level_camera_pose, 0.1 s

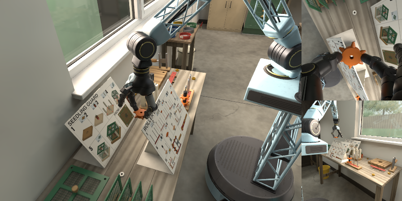R -56 547 635, -6 100 -5, -73 -1 69, 41, tips 0 -33 176, 30 99 174, 0 31 178, -30 99 174. Camera 877, -2 61 79, 100 3 0
R486637409494600495427499569041t500500500i500500500m500500500r500500500

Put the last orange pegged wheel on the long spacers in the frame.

R494635422496600495424500565026t500507498i500496502m500489497r500496501
